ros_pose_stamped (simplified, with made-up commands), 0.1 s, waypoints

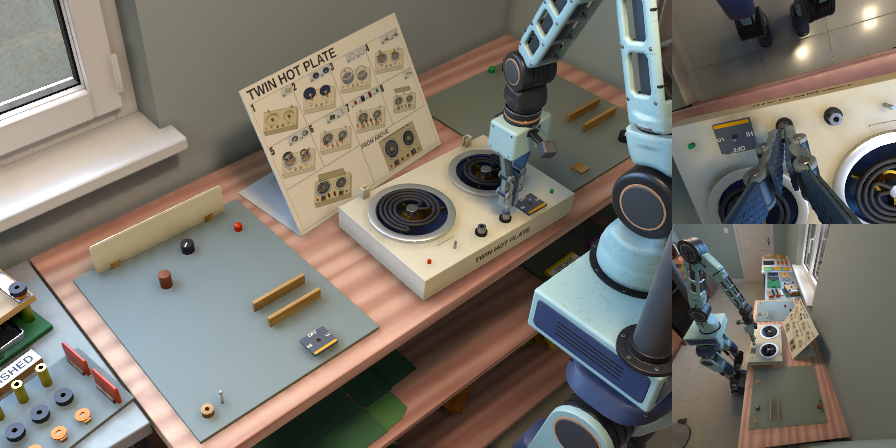R 336 -65 115, 0 -1 -100, 0 100 -1, 4. Base. Camera -357 913 1085, 58 -47 -67, -64 -77 -1
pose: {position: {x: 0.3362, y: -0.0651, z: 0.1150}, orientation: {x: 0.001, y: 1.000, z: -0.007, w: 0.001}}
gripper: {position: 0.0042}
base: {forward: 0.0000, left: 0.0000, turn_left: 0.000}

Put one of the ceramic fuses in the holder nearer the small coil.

pose: {position: {x: 0.3362, y: -0.0651, z: 0.0990}, orientation: {x: 0.005, y: 1.000, z: -0.002, w: 0.001}}
gripper: {position: 0.0001}
base: {forward: -0.0001, left: 0.0007, turn_left: 0.000}
